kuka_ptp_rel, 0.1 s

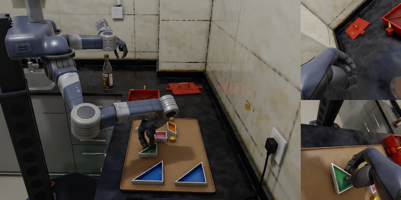R joints 79 71 -89 76 100 -98 -112, 371 -406 38, 4 -10 -99, -35 93 -10, 10, tips 15 35 125, 24 59 126, 7 59 125, -9 40 66, -21 39 59. L joints -8 90 82 86 -52 -105 -96, 514 379 201, 0 0 -100, -90 43 0, 18, tips 15 -31 124, 23 -64 126, 6 -64 125, -10 -40 66, -21 -39 60. Torso joints 550. Base. Camera 26 -1188 684, 37 81 -45, 91 -41 0

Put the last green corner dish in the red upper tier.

R: PTP_REL {A1 -0.06, A2 -0.41, A3 -0.21, A4 -0.23, A5 -0.37, A6 0.29, A7 -0.23}
R: GRIP(9.9)
L: GRIP(18.3)
